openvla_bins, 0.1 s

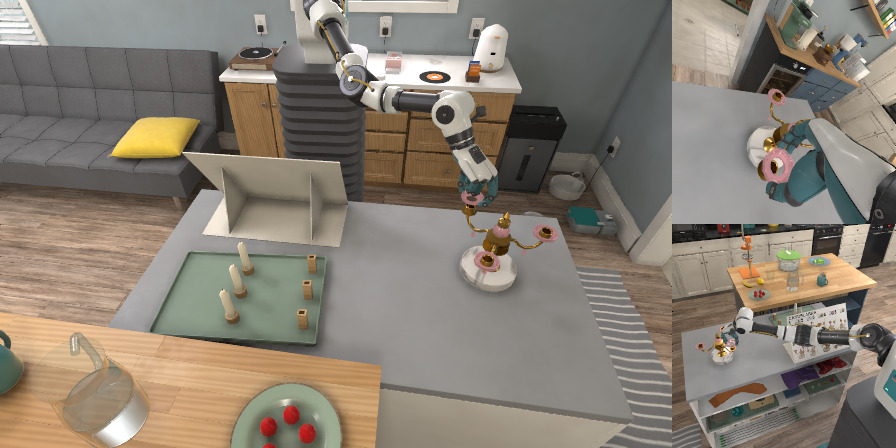R 350 -72 971, 3 73 68, 63 52 -58, 48, tips 16 12 124, 24 74 126, 7 75 125, -10 43 56, -22 41 51. Base. Camera 798, -3 -74 -68

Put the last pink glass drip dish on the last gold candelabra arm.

128 128 128 128 128 128 89 128 128 128 128 128 128 128 128 128 128 128 128 128 128 128 128 128 128
